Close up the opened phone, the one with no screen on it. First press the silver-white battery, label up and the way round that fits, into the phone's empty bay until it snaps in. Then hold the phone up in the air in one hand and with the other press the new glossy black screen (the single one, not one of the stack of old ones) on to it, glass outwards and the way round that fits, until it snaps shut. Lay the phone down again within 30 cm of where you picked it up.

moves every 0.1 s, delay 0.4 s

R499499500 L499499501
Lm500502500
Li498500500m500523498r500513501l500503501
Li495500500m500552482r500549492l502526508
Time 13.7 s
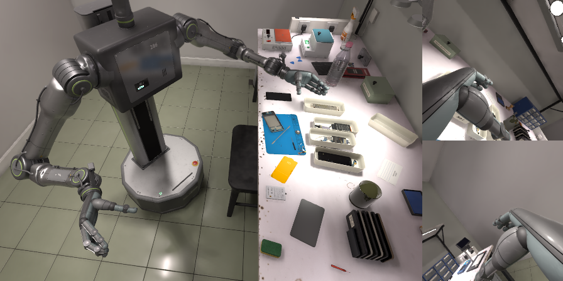C551 R431674311593509463467470410114t518487647i525624648m505625649r485625645l467623622e314700383 L619674469517508402402500483114t518513647i525376648m505376649r485375645l467377622e534685584

Li494500499m502564454r502570465l507563495
Li495500499m503547449r503559437l509572462
Lm502520463r503528444l505545445
Ll502513455
Lm500501492l500498484
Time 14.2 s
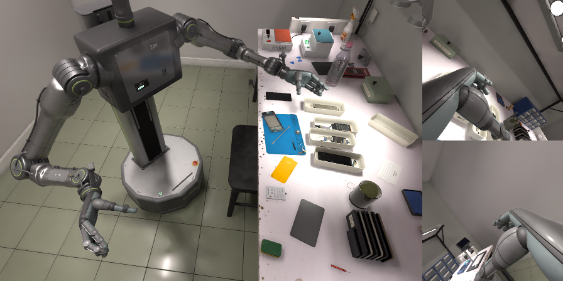C551 R431674311593509463467470410114t518487647i525624648m505625649r485625645l467623622e314700383 L619674469517508402402500483088t518513647i520377648m506438618r486438624l471425626e534685584

Lm500500495r500500498l501500497
Ll501500498
Rt500497499i500504498m500501499
Rt500488495i500515493m500509495r500505498l500502499
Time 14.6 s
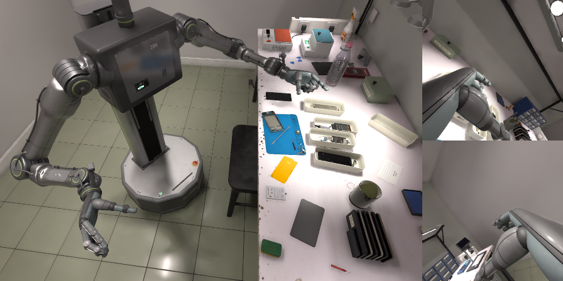C551 R431674311593509463467470410114t518487647i525624648m505625649r485625645l467623622e314700383 L619674469517508402402500483083t518513647i518376647m507448592r488452580l474453574e534685584

Rt498479488i500524484m500519488r500513493l499508495 Ll500500498
Rt500475483i500526482m500526482r500522485l498516488
Rt499481485i500518482m500517485r500521483l497522479
Rt501490490i500510489m500510490l498517484
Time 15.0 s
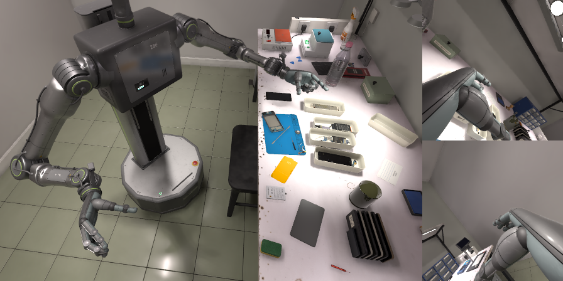C551 R431674311593509463467470410114t518484646i525626648m505627648r485626644l467623622e314700383 L619674469517508402402500483083t518513647i518376647m507448589r488452579l475453572e534685584

Rt500496494m500505494r500507493
Rt501498497r500506495l499505494
Rr500504496l499503496
hold
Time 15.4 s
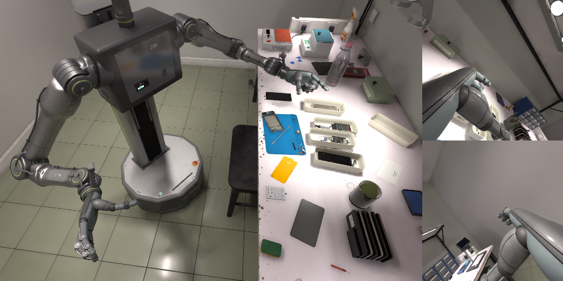C551 R431674311593509463467470410114t517458628i525653627m505651629r485650627l464644605e314700383 L619674469517508402402500483083t518513647i518376647m507448589r488452579l475453571e534685584

R499501500 L498499499t500498501i500508502
R500507494504501500500 L496498495501499501500t500495501i500511502
R501515486508502500500 L493497488503497502500t500492501i500513501
R503527474514503499500 L486496477506495504500t500490501i500512500
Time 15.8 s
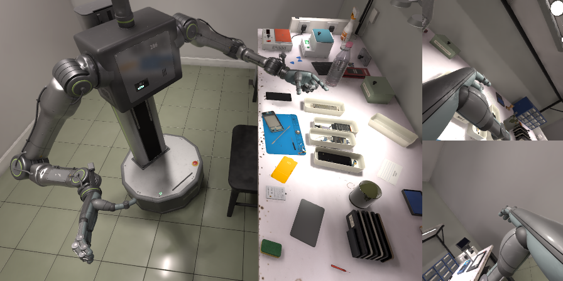C551 R431674311593509463467470410114t518456625i525655625m505654626r485655622l463648600e314700383 L619674469517508402402500483083t518513647i518376647m507448589r488452579l475453571e534685584

R504537466518504499500 L480496466509493506500t500490500i500511500
R505542465521505499500 L474497457512491508500i500511500
R505542467521505500500 L471498451514490509500i500506500
R505541470521504500500 L470500448514489510500t500499498i500505500
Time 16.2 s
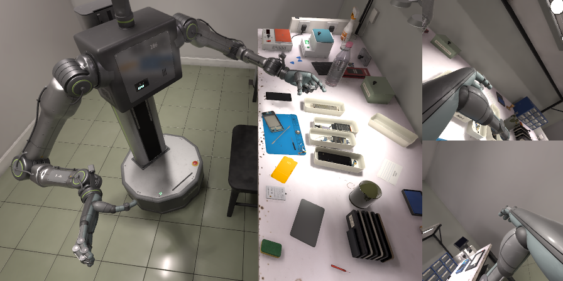C551 R431679306592512462465478409114t518456625i525655625m505654626r485655622l463648600e316701382 L617674465520512403402498479066t518504648i518393649m507448589r488452579l475453571e534687581

R506540473521503500500 L469502447514489511500t500495500i500504500
R507539476521503500500 L469504447514489511500t500491500
R508538479521503500500 L469505447515489511500t500489500
R508536482521502500500 L470507448515489510500t500499500i500502500
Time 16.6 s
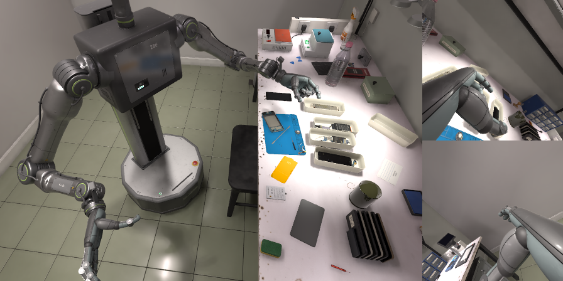C551 R433693295590519462461499408114t518456625i525655625m505654626r485655622l463648600e322703379 L609675450529527408406493468055t518498648i518402649m507448589r488452579l475453571e536699562

R509535485520502500500 L470509448514489510500t500489500i501513499m500500498r500500498l500500499
R510534487520501500500 L471511447514489510500t500498500i499500500m500500499r500500499l501500500
R512535489521501499500 L470513446514488511500t500495500i500497500r500500501
R514535491523500499500 L469516443515488512500m500500501r500500501
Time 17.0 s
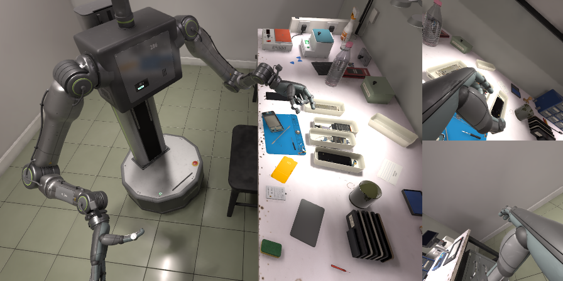C551 R436704289590526464459518411114t518456625i525655625m505654626r485655622l463648600e327705375 L601677437535542416411489457044t518489648i518405649m507448589r488452579l475453571e532711526

R516536493524500498500 L468519441516487512500i500497500
R518534496524499498500 L467522439516487512500
R520532499524498497500 L467524439517487511500
R521529502524498497500 L467526440516487511500
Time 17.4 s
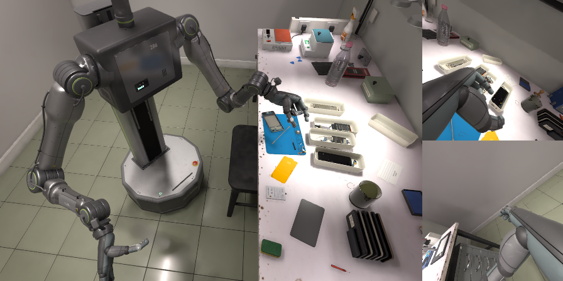C551 R439715285590532469458538417114t518456625i525655625m505654626r485655622l463648600e333706371 L593681420539557428418487445040t518484648i518405649m507448588r488452579l475453571e520714490

R523525505525497496500 L468527441516487511500
R524522507525497496500 L469529441516488511500
R525518509524496495500 L470530444515488511500
R524514510522496495500 L472530448514489510500
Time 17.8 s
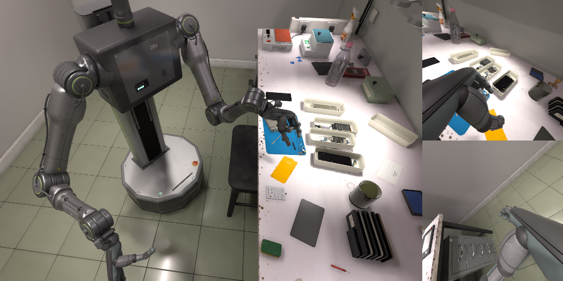C551 R446728285591536481461562432114t518456625i525655625m505654626r485655622l463648600e341706367 L582691400539575447430488430040t518484648i518404649m507448588r488452579l475453571e505707463

R523511511520495495500 L475529452512490509500
R523507512519495495500 L478527458511491508500
R524504512519495494500 L480526462510492508500
R523501512518495494500 L483522469508494507500
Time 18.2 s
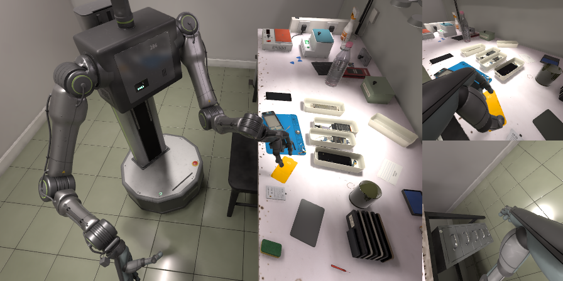C551 R453733287594534492467578446114t518456625i525655625m505654626r485655622l463648600e348706363 L574700385537586464439492421040t518484648i518404649m507448588r488452579l475453571e500695447

R521499511516495494500 L487518476507495506500
R515498509512496495500 L491512486
R509497506 L495506493502498502500
hold
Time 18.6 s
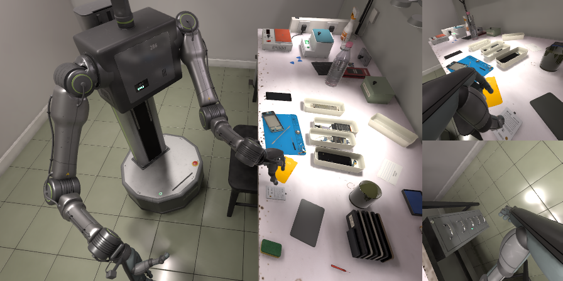C551 R460735291596529503474589462114t518456625i525655625m505654626r485655622l463648600e354706359 L567709372532592477448497415040t518484648i518404649m507448588r488452579l475453571e502682437

hold
hold
R500499501
hold
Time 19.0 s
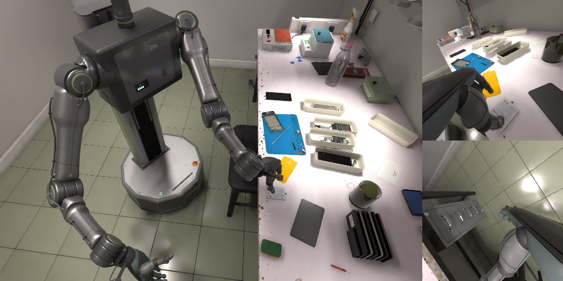C551 R464735293597524509480594471114t518456625i525655625m505654626r485655622l463648600e357705358 L565712368530594482451499413040t518484648i518404649m507448588r488452579l475453571e503675433

hold
hold
R500498502 L499498503
R500497502 L499498504
hold
L500498503
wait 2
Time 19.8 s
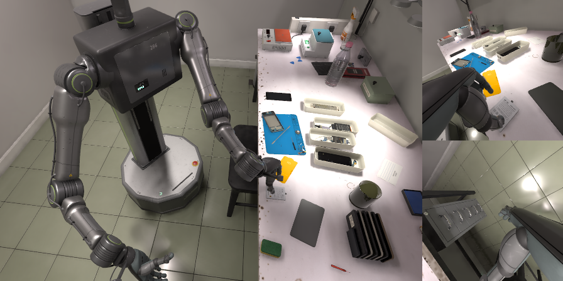C551 R464735293597524509480594471114t518456625i525655625m505654626r485655622l463648600e357705358 L565712368530594482450499413040t518484648i518404649m507448588r488452579l475453571e503675433

L502502499
L503506497
L506511493
L508515491
L508516492
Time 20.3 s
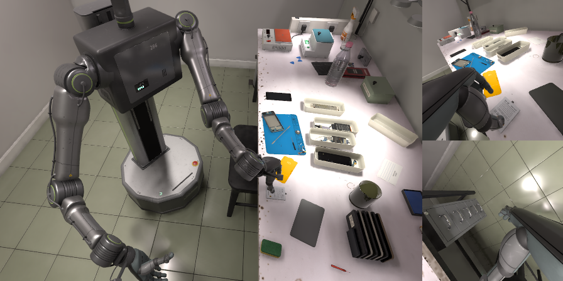C551 R464735293597524509480594471114t518456625i525655625m505654626r485655622l463648600e357705358 L565712369530594482450499413040t518484648i518404649m507448588r488452579l475453571e503675433

L505516495
L503514498
L501512500
L501511501
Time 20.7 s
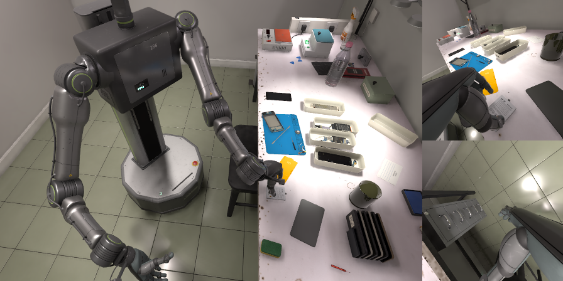C551 R464735293597524509480594471114t518456625i525655625m505654626r485655622l463648600e357705358 L567716366530594482450499413040t518484648i518404649m507448588r488452579l475453571e505671431

L500510502
L500508503
L499505502
L499503503
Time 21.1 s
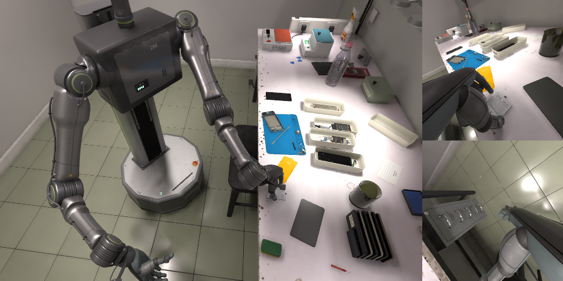C551 R464735293597524509480594471114t518456625i525655625m505654626r485655622l463648600e357705358 L568721364530594482450499413040t518484648i518404649m507448588r488452579l475453571e506668430

hold
hold
L500502503501504502500t500496500i500503500
L500501503502508503500t500495500i500505500
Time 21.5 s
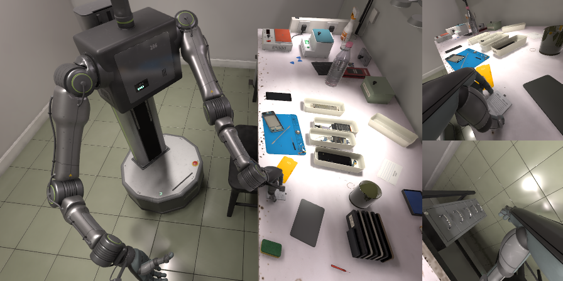C551 R464735293597524509480594471114t518456625i525655625m505654626r485655622l463648600e357705358 L568722364530593482450499413040t518484648i518404649m507448588r488452579l475453571e506668430

L501500504504514506500t499495500
L502500504505519507500t499495500i500505500
L503500503505522508500t499494499i501506500
L503500503506524507500t499494499i501506500m500500498r500500498l500500499
L502501502505526505500t499493499i501507499m500500497r500499497l500500498
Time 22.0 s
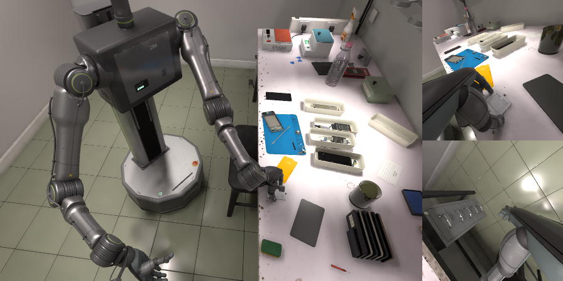C551 R464735293597524509480594471114t518456625i525655625m505654626r485655622l463648600e357705358 L568723364528594482447499415037t519482648i518406649m507448588r488452579l475453571e506670431

L501501502505527504500t499493499i501508499l500500497
L501501502503527503500t498492499i500508499m500500497r500499498
L501502502503527502500t498491499i500508499r500500498
L501502502501528501500t499490499i501510499r500500498l500499499
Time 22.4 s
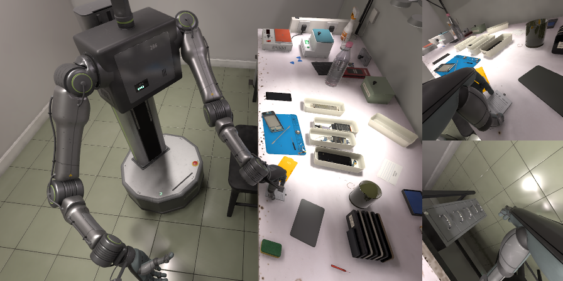C551 R464735293597524509480594471114t518456625i525655625m505654626r485655622l463648600e357705358 L568722365515597482427499432031t520478648i518409649m507448587r488452577l475453570e506677435

L500502502500528500500t500489499m500500498l500499498
L500502503497527499500t500488498i502512499r500499498
L500502504494527499500t500487498i501513498m500500498r500499498
L500503504491526499500t500486498i501514498m500500498r500499498l501500498
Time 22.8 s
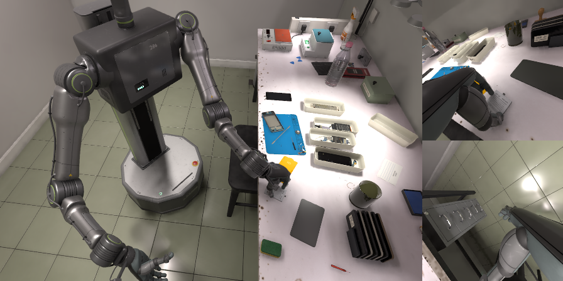C551 R464735293597524509480594471114t518456625i525655625m505654626r485655622l463648600e357705358 L569722365508598482411499455030t519477648i518410649m507448584r488452575l475453568e504685440

L501503505489525499500t500485497i502515497m500500497r500499497
L501503505486524499500t500484497i502516497m500500496r500499497l500499497
L501503505485523500500t500487497i502514498r499499497
L502503505484523501500t500489498i501511499m501499497r499499497l500499498
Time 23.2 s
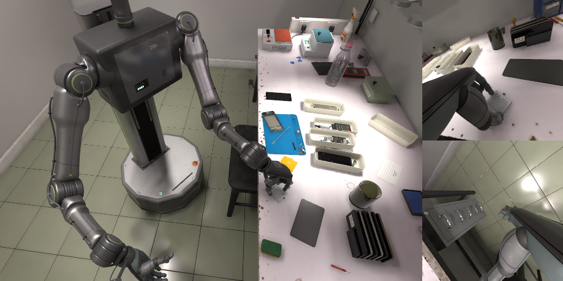C551 R464735293597524509480594471114t518456625i525655625m505654626r485655622l463648600e357705358 L569722365504597478402499479030t519477648i518410649m507448582r488451573l474452566e502694447

L502503505484522502500t500491498i501509499m501499497l500499498
L502503505483522503500t500492499i501508499r500499498
L502503504484523504500t500494499i501506499
L502504504484523504500t499495499i500505499
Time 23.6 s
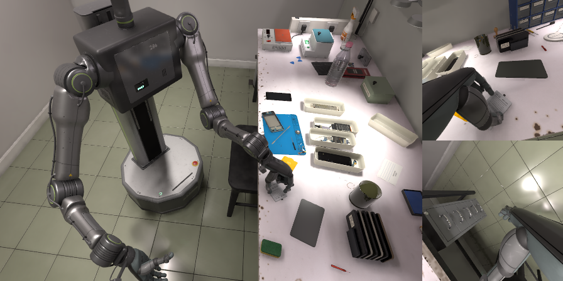C551 R464735293597524509480594471114t518456625i525655625m505654626r485655622l463648600e357705358 L569722365497594465400498504029t519477648i518411649m507448578r488450569l474451563e502703457

L503504503486522505500i500504499
L502503503489517504500t499497500i500502500m499501503r500501502l501501502
L502502503492512503500t498501500i500498501m499502508r500504504l501501503
L501498502t498504500i500496501m500501508r500502510l501502508
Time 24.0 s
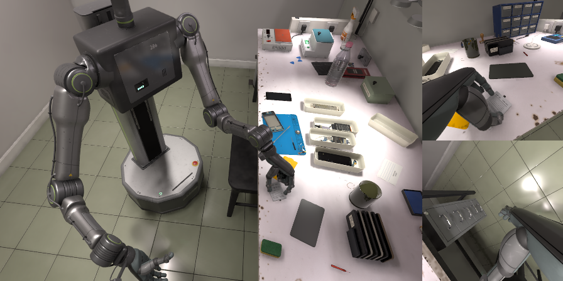C551 R464735293597524509480594471114t518456625i525655625m505654626r485655622l463648600e357705358 L569722365485586452404499527030t519477648i518412649m508447575r488449567l474450561e508708467

L500495502t498505500i500496500m500500507r500502508l501502507
L499492502499502501500t498505500i500496500m500500507r500500506
L499490502l500500502
Lt500501500m500500503r500500502l500500502
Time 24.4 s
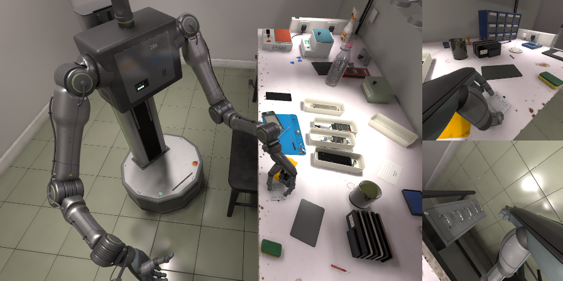C551 R464735293597524509480594471114t518456625i525655625m505654626r485655622l463648600e357705358 L569723365473580446410500544029t520477648i518411649m507449580r488452570l474451564e514709473

L500494501r500500501l500500501
Lt500499500
hold
hold
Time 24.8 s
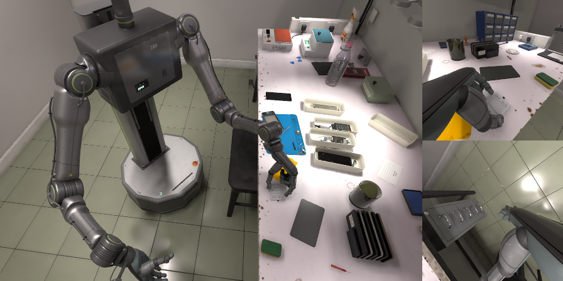C551 R464735293597524509480594471114t518456625i525655625m505654626r485655622l463648600e357705358 L569721366472579446411499546036t518482648i518407649m507449588r488452578l475453570e515709474

hold
L500499501500497500500i500501500
L499499501500494500500
L498499501500489500500
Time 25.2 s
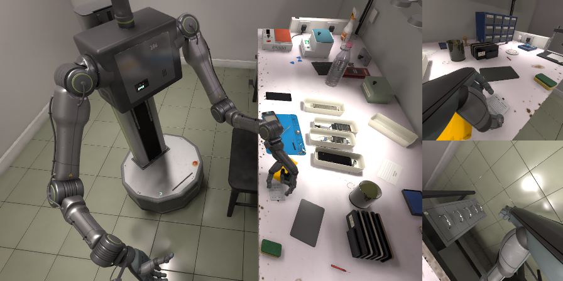C551 R464735293597524509480594471114t518456625i525655625m505654626r485655622l463648600e357705358 L569720366471579446411499546036t518481648i518407649m507448589r488452579l474453571e515708473

L498498501500484500500
L497499501500480500500
L497498501500478500500
L496499501500477500500
L497499501500478500500
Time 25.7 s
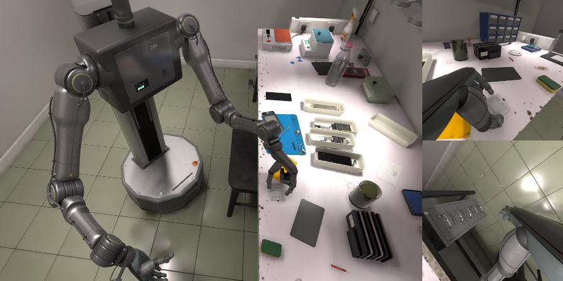C551 R464735293597524509480594471114t518456625i525655625m505654626r485655622l463648600e357705358 L569720365476579443407499537035t518481648i518408649m507448589r488452579l474453571e512710472

L498501501500481499500
L498503501500486499500
L499506501500491500500
L499508501500495500500
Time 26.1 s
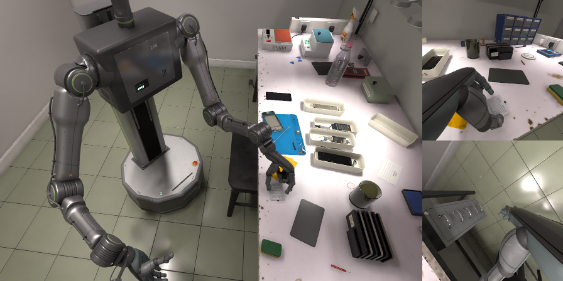C551 R464735293597524509480594471114t518456625i525655625m505654626r485655622l463648600e357705358 L569720365490579439401499515035t518481648i518408649m507448589r488452579l474453571e502711468

L500508501
L500506501
L500504501
hold
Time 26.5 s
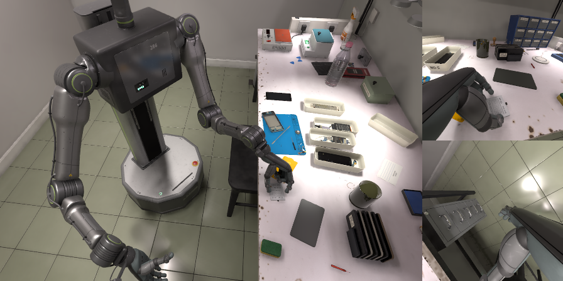C551 R464735293597524509480594471114t518456625i525655625m505654626r485655622l463648600e357705358 L569722365498579439400499502035t518481648i518408649m507448589r488452579l474453571e497711465

hold
Lt500499500
hold
hold
hold
